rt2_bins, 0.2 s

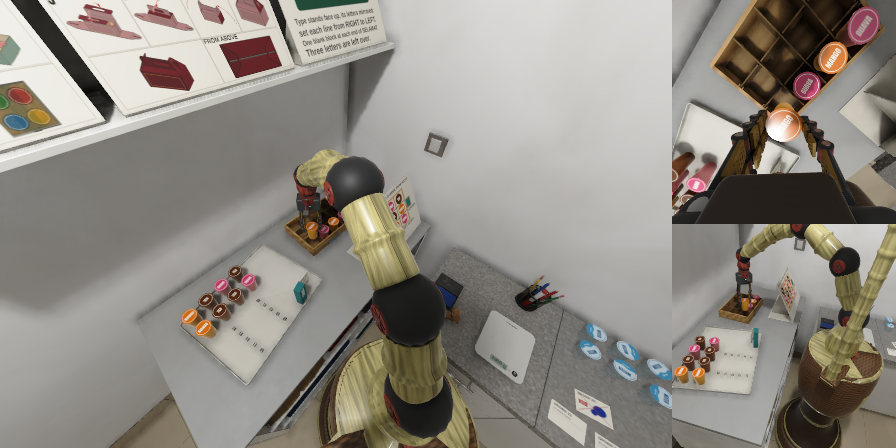R 707 63 984, 0 0 -100, -30 -95 0, 52. Base. Camera 54 168 1752, 62 -21 -76, -32 -95 0

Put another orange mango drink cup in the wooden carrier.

0 128 127 120 128 128 128 171 128 128 128
